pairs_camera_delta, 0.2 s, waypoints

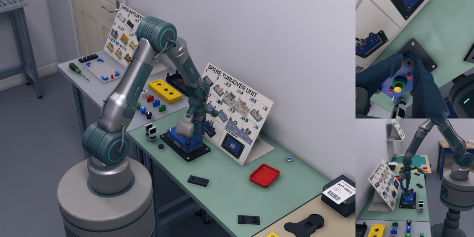R 86 82 2089, 3 81 58, -40 54 -74, 29. Base. Camera 2218, -2 -81 -58

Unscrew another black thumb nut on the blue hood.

position x=-6 y=-4 z=+3 rotation rx=+0.6 ry=+24.1 rz=+17.3 | base forward=+0 left=+0 turn_left=+0.0
